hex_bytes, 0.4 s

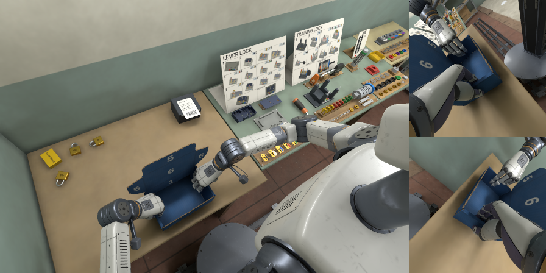R 114 892 323, 6 100 8, -84 9 -54, 20, tips 17 43 123, 21 78 125, 3 76 129, -14 74 124, -21 46 85. L -82 894 196, 0 100 1, -85 0 -52, 6, tips 15 -40 126, 24 -60 128, 8 -60 132, -9 -38 57, -21 -38 55. Base. Camera 934, 10 84 53, 99 -12 0

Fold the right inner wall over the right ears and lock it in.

809807852793806806F3A7F38068008008008008008008008008008008068157FF800800800800800800FFF8008008008087F480B8077F4812800800800800800800800800800
